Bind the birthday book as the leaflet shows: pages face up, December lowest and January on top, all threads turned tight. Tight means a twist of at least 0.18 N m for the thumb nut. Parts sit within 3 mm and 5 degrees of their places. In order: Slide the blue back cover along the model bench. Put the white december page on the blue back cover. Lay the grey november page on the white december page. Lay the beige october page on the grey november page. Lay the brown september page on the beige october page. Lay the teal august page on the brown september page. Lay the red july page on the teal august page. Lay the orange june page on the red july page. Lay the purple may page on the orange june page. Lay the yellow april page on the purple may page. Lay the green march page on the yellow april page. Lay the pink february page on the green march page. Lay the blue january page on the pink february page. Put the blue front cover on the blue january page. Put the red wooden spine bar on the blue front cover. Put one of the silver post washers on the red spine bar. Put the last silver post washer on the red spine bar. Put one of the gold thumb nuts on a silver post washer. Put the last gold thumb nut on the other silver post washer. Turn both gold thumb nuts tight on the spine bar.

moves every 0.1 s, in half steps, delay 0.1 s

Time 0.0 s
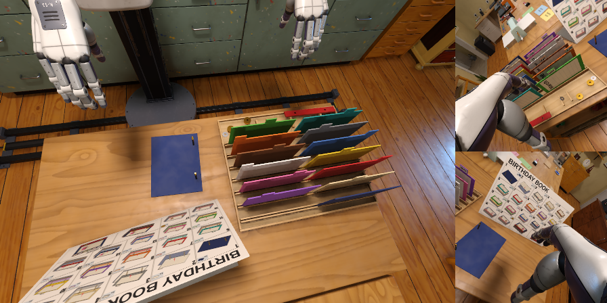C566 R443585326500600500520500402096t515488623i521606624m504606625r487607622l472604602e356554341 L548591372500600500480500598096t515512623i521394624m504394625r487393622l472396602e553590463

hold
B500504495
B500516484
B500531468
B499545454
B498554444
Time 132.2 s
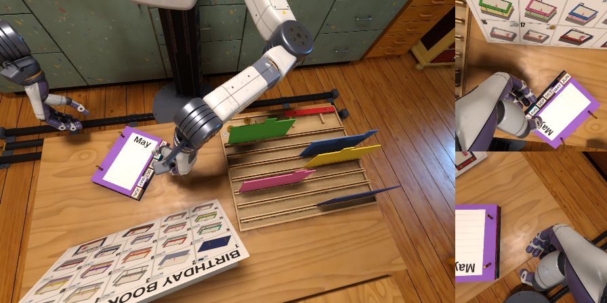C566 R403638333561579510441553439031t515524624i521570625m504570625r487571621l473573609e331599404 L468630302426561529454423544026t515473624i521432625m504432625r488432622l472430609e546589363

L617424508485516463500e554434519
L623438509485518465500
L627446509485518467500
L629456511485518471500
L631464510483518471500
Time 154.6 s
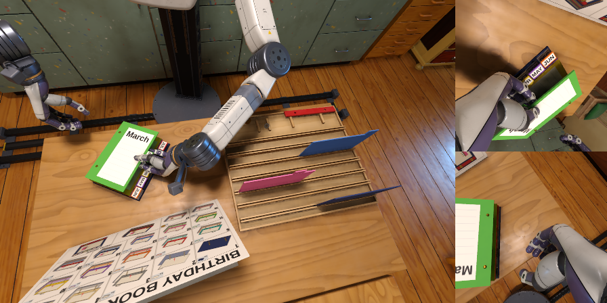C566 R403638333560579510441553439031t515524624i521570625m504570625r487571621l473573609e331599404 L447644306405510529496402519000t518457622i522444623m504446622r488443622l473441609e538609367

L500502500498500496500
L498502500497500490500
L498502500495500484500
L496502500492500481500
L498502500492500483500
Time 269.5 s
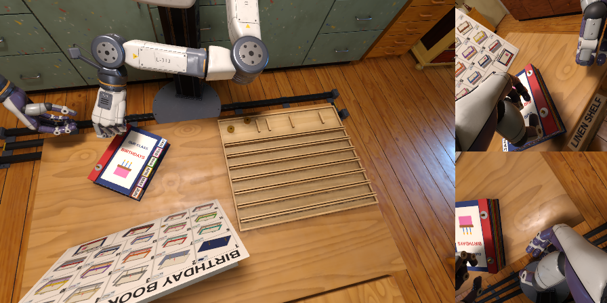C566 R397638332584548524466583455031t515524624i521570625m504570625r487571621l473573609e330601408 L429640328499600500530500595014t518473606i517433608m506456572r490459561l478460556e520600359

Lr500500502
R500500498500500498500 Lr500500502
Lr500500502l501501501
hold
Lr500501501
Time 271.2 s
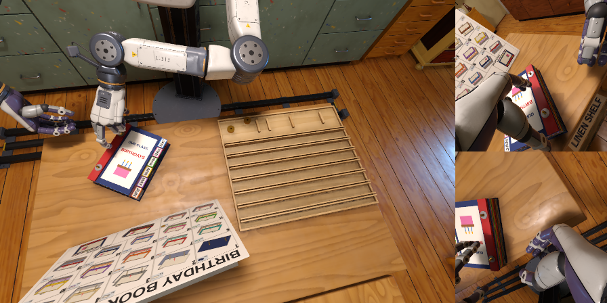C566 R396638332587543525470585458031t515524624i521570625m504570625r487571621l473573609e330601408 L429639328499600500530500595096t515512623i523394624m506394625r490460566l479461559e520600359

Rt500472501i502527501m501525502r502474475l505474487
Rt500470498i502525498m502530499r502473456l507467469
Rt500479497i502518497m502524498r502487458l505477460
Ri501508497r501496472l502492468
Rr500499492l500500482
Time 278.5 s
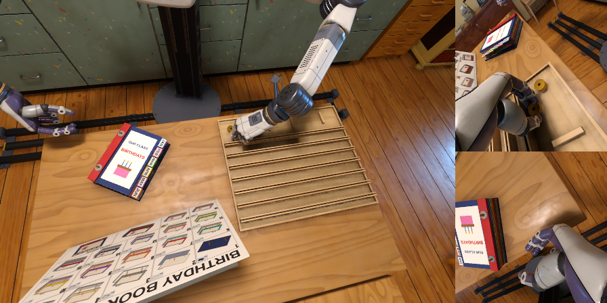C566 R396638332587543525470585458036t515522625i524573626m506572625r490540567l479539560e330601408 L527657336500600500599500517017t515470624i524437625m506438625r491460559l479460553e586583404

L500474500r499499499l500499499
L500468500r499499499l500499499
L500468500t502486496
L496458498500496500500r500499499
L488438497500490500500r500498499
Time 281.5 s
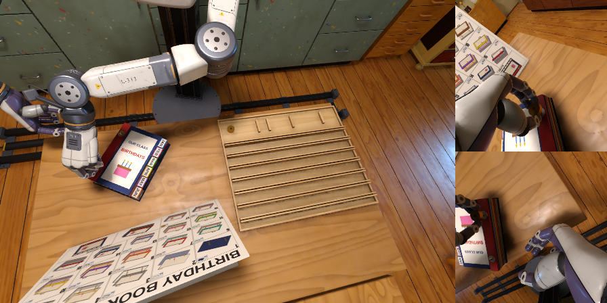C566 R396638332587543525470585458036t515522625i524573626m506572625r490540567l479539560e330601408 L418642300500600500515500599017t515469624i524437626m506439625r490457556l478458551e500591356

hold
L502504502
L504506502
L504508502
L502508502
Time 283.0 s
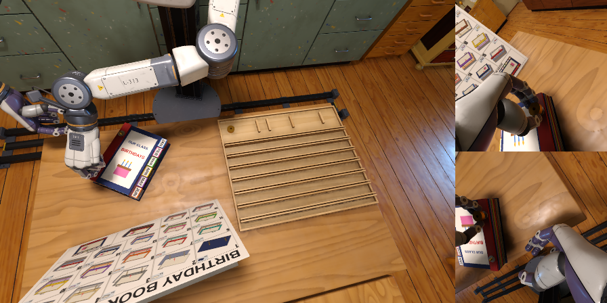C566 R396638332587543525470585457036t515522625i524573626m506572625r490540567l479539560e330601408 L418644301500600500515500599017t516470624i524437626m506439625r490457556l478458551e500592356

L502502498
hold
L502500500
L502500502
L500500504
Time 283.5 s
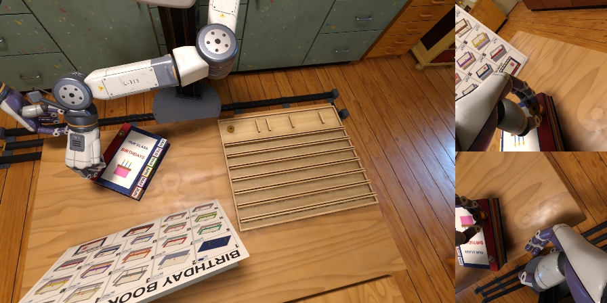C566 R396638332587543525470585458036t515522625i524573626m506572625r490540567l479539560e330601408 L418644301500600500515500599017t516470624i524437626m507439625r490457556l478458551e500592356

hold
L496500502
L496500500
L498500498
hold
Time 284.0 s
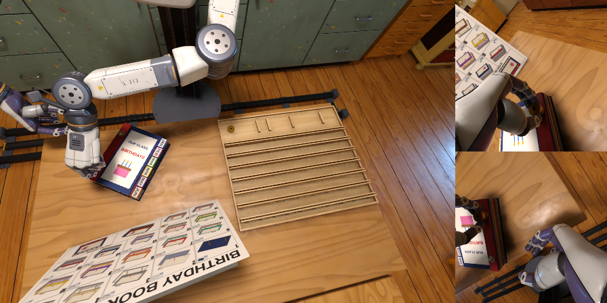C566 R396638332587543525470585458036t515522625i524573626m506572625r490540567l479539560e330601408 L418644301500600500515500599017t515470624i524437626m507439625r490457556l478458551e500592356

hold
hold
L500502500
L500504500
L500508500
L500508498
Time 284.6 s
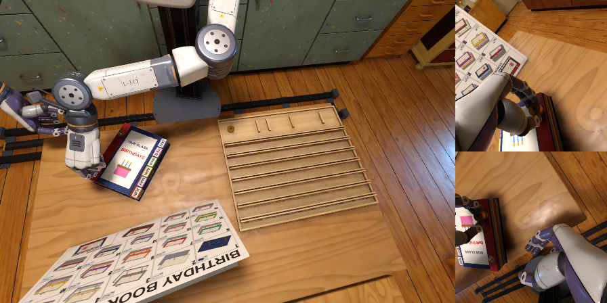C566 R396638332587543525470585458036t515522625i524573626m506572625r490540567l479539560e330601408 L418645301500600500515500599017t515470624i524437626m507439625r490457556l478458551e500592356

hold
L500500500
hold
hold
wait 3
L500500500500514500500
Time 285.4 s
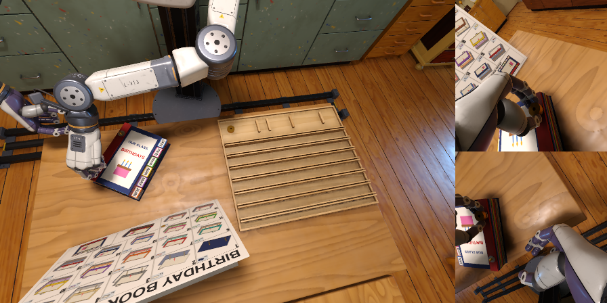C566 R396638332587543525470585458036t515522625i524573626m506572625r490540567l479539560e330601408 L418645301500600500515500599017t515470624i524437625m507439625r490457556l478458551e500593356

L500502498500530500500
L500502498500554500500
L500502500500572500500
L500502500500584500500
L500502498500586500500t503485496i498510497e526486496
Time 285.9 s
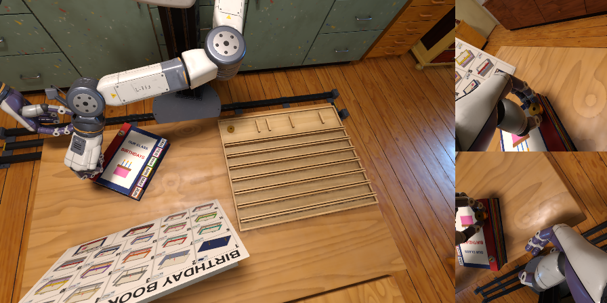C566 R396638332587543525470585457036t515522625i524573626m506572625r490540567l479539560e330601408 L418645301500600500548500588017t515470624i524437625m507439625r490457556l478458551e506593356

L500502498500584500500
L500502498500582502500
L500502500502578502500
L500502500502574500500
L500502500500560500500t500485496m500504499
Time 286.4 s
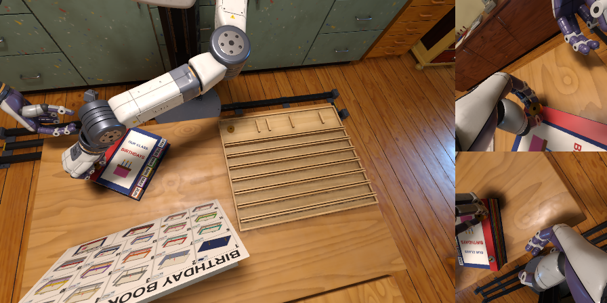C566 R396638332587543525470585458036t515522625i524573626m506572625r490540567l479539560e330601408 L418645300500600500594500534017t517470624i524437626m507440625r490457556l478458551e506592356

L500502500498542500500
L502502500498524500500
L502502500
hold
hold
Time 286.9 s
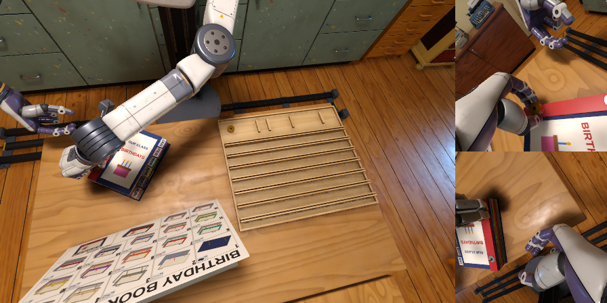C566 R396638332587543525470585458036t515522625i524573626m506572625r490540567l479539560e330601408 L418645300499600500600501502017t516470624i524437626m507439625r490457556l478458551e498592356

Lt500493498i499506498m500502499
L504504500502500498500t501500500i500501500m500501500
Lt500502500i500498500m500498500
L504502500t500504500i500496500m500496500
L502498500t499510500i499491500m500488500r500501502l500501501
L502488500t499508500i499491499m500488499r500500504l500501503
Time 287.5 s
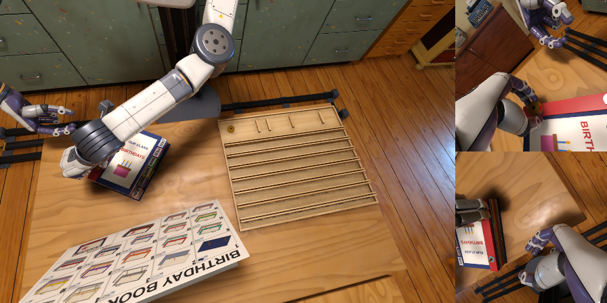C566 R396638332587543525470585458036t515522625i524573626m506572625r490540567l479539560e330601408 L418646300500600501600500502024t516473625i524432626m507435626r490457556l478458551e497592356

L500474500t499505500i500495499r500501504l500501503
L498466500i500500499m499499500r500502506l501502505
L500466500i500502500r500502505l500500503e507478493
L506468503500498500500r500501504l500500503
L531466511500492500500m500501500r500500502l500500502
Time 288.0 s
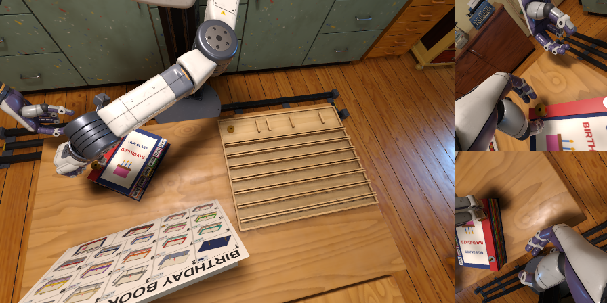C566 R396638332587543525470585458036t515522625i524573626m506572625r490540567l479539560e330601408 L418639300501600500600499502038t515480625i524427625m506427625r490460564l478460557e499589355

L558466523500484500500t500499500r500500502
L589472534500474500500
L608482545500466500500l501500501
L619492552502460500500e655494530
L619496552502458502500e648490543
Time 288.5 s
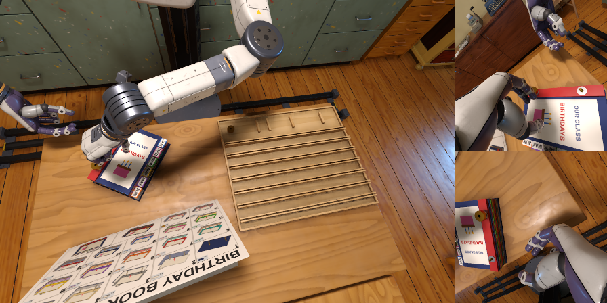C566 R396638332587543525470585458036t515522625i524573626m506572625r490540567l479539560e330601408 L438632308501600499597499523036t515479625i523428625m506427625r490460566l479460559e525588356

L619498552502456502500
L619500552500454500500
L619504552500454500500
L619508552502456500500
L619510550502456500500
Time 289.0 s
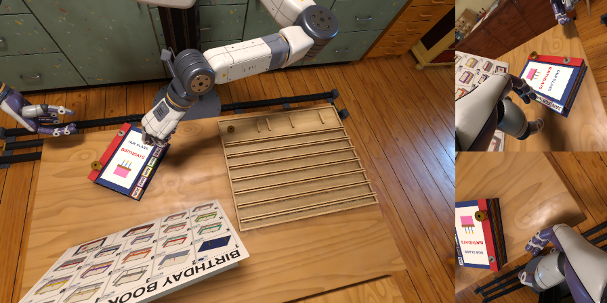C566 R396638332587543525470585458036t515522625i524573626m506572625r490540567l479539560e330601408 L469633321500600499581501559036t515479625i523428625m506427625r490460566l479460559e559586371

L621512549502454498500
L619518548502454498500
L619522548502456500500
L615532548500456500500
L609540547500458500500
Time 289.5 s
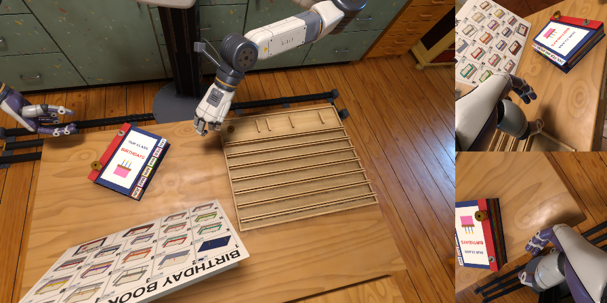C566 R396638332587543525470585458036t515522625i524573626m506572625r490540567l479539560e330601408 L499637334500600500552500586036t515479625i523428625m506427625r490460566l479460559e582583395

L586552537502466498500
L558560523502474498500
L529554511500484500500
L512538505
L504518502
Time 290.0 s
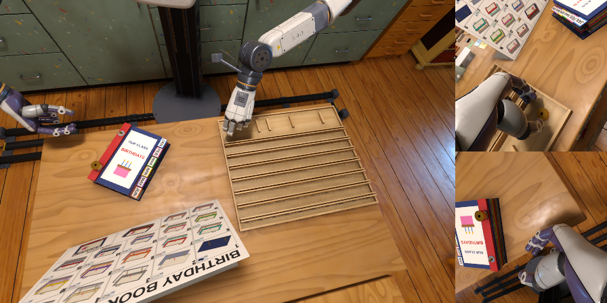C566 R396638332587543525470585458036t515522625i524573626m506572625r490540567l479539560e330601408 L515650341500600500529500596036t515479625i523428625m506427625r490460566l479460559e589580411

L500506500
hold
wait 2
L500504500
L500512500
L500522500e497500492
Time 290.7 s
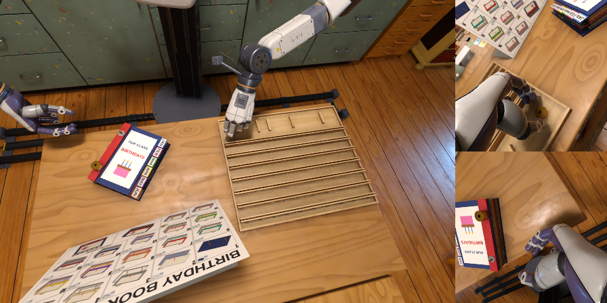C566 R396638332587543525470585458036t515522625i524573626m506572625r490540567l479539560e330601408 L515651341500600500530500596036t515479625i523428625m506427625r490460566l479460559e589581411

L500528500
L502522500
L500518502
hold
hold
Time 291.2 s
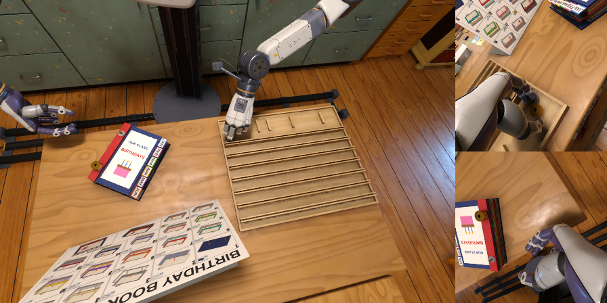C566 R396638332587543525470585458036t515522625i524573626m506572625r490540567l479539560e330601408 L516657341500600500530500596036t515479625i523428625m506427625r490460566l479460559e589582409

hold
Lt500495500i500504500m500505500
hold
Lt500495500i500504500m500505500
Lt499495500i500504500m500505500
Lt499495500i500504500m500505500
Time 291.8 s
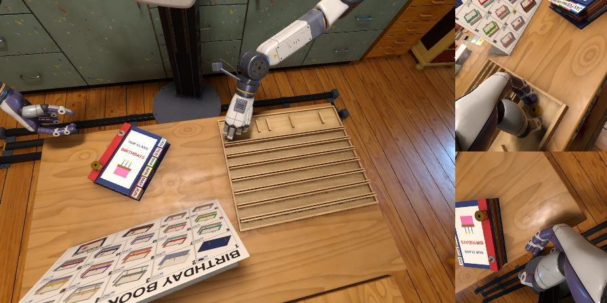C566 R396638332587543525470585458036t515522625i524573626m506572625r490540567l479539560e330601408 L516657342500600500530500596027t516474625i523431625m506432625r490460566l479460559e589582409

Lt500495500i500504500m500505500
Lt500500499i500504500m500503500
Li500504500m500500499
Lt500493498i500501499m500503498
Lt501486497i500502499m500505498r500500497l500500498
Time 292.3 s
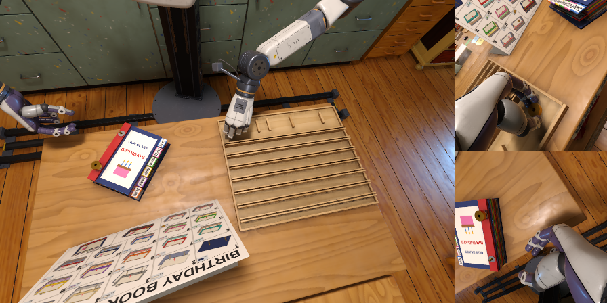C566 R396638332587543525470585458036t515522625i524573626m506572625r490540567l479539560e330601408 L516657341500600500530500596021t515472624i524437625m506436626r490460566l479460559e589582409

hold
Lt501489498i499504499m500506498r500500497l501500497
Lt501491498i499505499r500500497
Lr500500497l501500498
Lr500500497l500500498
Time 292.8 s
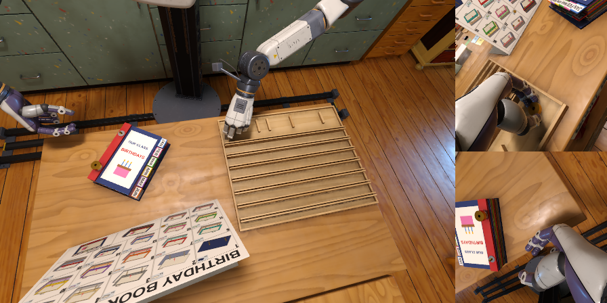C566 R396638332587543525470585458036t515522625i524573626m506572625r490540567l479539560e330601408 L516657342500600500530500596018t515469624i524435625m506436625r490460563l479460556e589582409

L500494500
L500488500t501489497r500500497l500500498
L500478500l500499498
L500470500i499505498r500499497l500499498
L500468500m500507497
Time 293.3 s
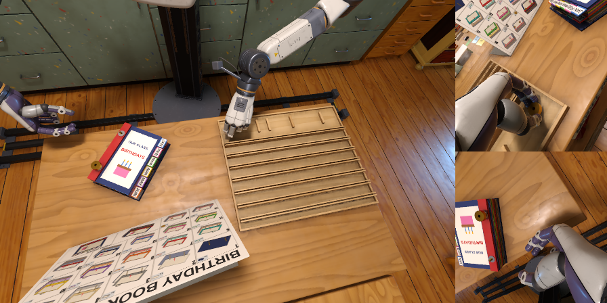C566 R396638332587543525470585458036t515522625i524573626m506572625r490540567l479539560e330601408 L516655342500600500530500596018t515469624i524436625m506436625r490460558l479460553e589581410

L500468498
L496454498502498500500r499499499l500499499
L486436497
L455428494500498498500
L425432491500496500500i499505499r500498499
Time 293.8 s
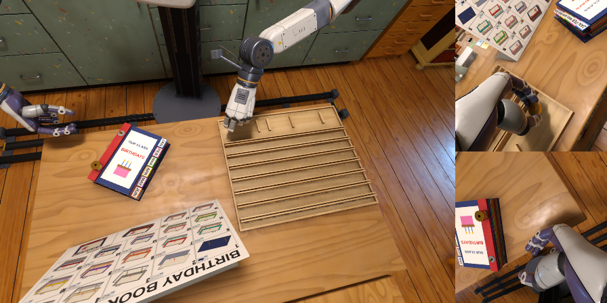C566 R396638332587543525470585458036t515522625i524573626m506572625r490540567l479539560e330601408 L515644341500600500529500596018t515469624i524436625m507437625r490458556l478458551e589578411

L400450487500494500500t501488497i499506499
L390470484500494500500t501486496m499508498e434534391
L384484482500496500500m499508497
L384490482500496500500
L382494484500494500500
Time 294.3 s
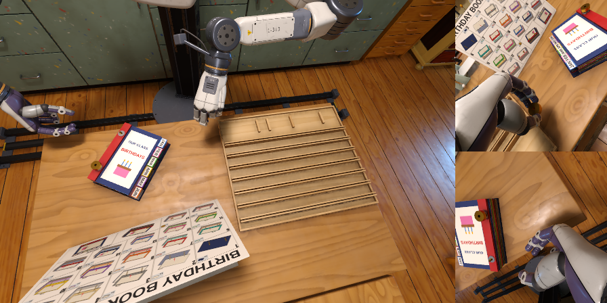C566 R396638332587543525470585458036t515522625i524573626m506572625r490540567l479539560e330601408 L491632338500600500525500597017t515469624i524436625m506437625r490457556l478458551e577585388

L382498484500494500500
L384502484500494500500e387518422
L382504484
L384506486498496500500
L384508486498494500500
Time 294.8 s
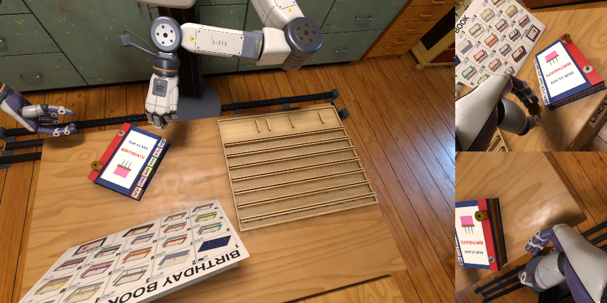C566 R396638332587543525470585458036t515522625i524573626m506572625r490540567l479539560e331601408 L461632333500600501520499598017t515469624i524436625m506437625r490457556l478458551e549592366

L384512486500494500500
L390518486500496500500e387508476
L411530488498496500500e410506486
L435538490e435512496
L465538495500498500500
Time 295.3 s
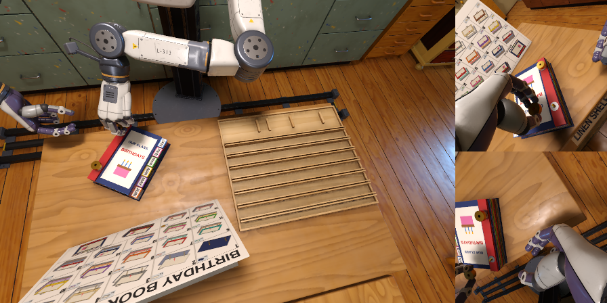C566 R396638332587543525470585458036t515522625i524573626m506572625r490540567l479539560e330601408 L433636329501600500516500599017t515469624i524436625m506437625r490457556l478458551e520595357

L488530499
L500518500
hold
hold
Lt500487496i498507498
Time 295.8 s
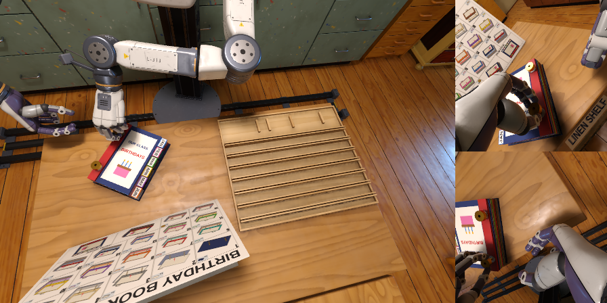C566 R396638332587543525470585458036t515522625i524573626m506572625r490540567l479539560e330601408 L428643329501600500515499599017t515469624i524436625m506437625r490457556l478458551e515599358

hold
L502500502
L502504504
L502508504
L502510502
L500512500
L500514500
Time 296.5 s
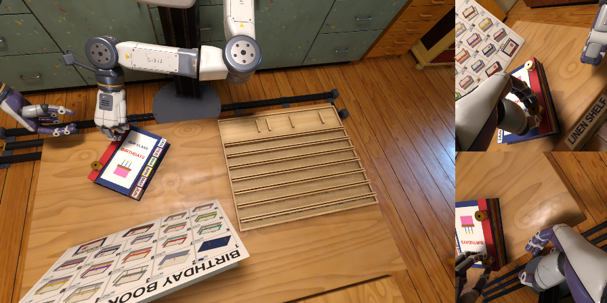C566 R396638332587543525470585458036t515522625i524573626m506572625r490540567l479539560e330601408 L428644329501600500515500599017t515469624i523436625m506437625r490457556l478458551e516599358

L500510500
L502504500
L502500500
hold
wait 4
R501500494496492500500 L502500500500510500500
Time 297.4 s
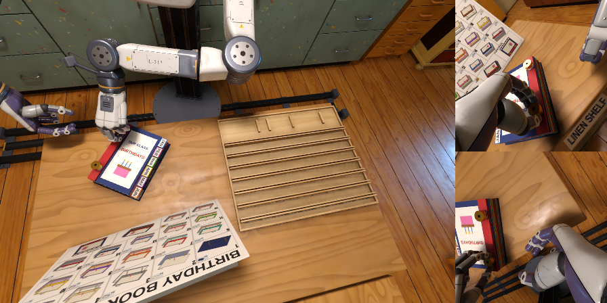C566 R396638332587543525470585458036t515522625i524573626m506572625r490540567l479539560e330601408 L428645329501600500515500599017t515469624i523436625m506438625r490457556l478458551e516600359

R505500488488482499500 L502500500500524500500
R510498477478466498500 L502500500500542500500
R515498471470454497500 L502500500500556500500
R517496464466446497500 L502500498500564500500
R517498462464442497500 L502500498500568502500e544476500
